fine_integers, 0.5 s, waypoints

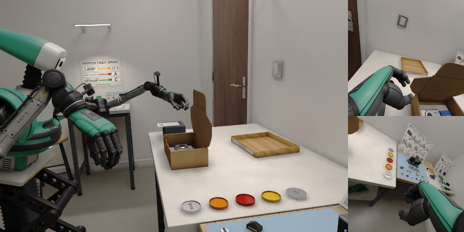R 426 -367 172, 0 0 -100, 94 -34 0, 26, tips 15 26 124, 21 67 126, 4 67 126, -12 68 122, -27 70 110. L 660 266 182, 26 -77 -58, -95 -32 0, 26, tips 15 -26 124, 24 -68 126, 6 -67 125, -10 -40 66, -21 -39 59. Base. Camera 585 -970 407, 3 98 -21, 100 -4 -4
42631,-36676,17241,25736,17994,8,2590,1518,2624,12424,2094,6715,12561,384,6713,12580,-1244,6843,12200,-2724,7043,10953,65998,26603,18163,19458,-14033,10089,2631,1524,-2619,12437,2374,-6761,12585,634,-6741,12531,-989,-4015,6643,-2079,-3919,5943,0,0,0

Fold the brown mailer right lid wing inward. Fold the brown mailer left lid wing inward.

58295,-25064,19255,26808,20883,6507,2617,1528,2593,12431,2091,6717,12563,383,6737,12596,-1245,6874,12197,-2718,7028,10952,68876,25658,20065,19891,-13604,10329,2657,1534,-2589,12443,2370,-6755,12587,632,-6754,12580,-999,-4017,6659,-2047,-3924,5928,-5,17,-4
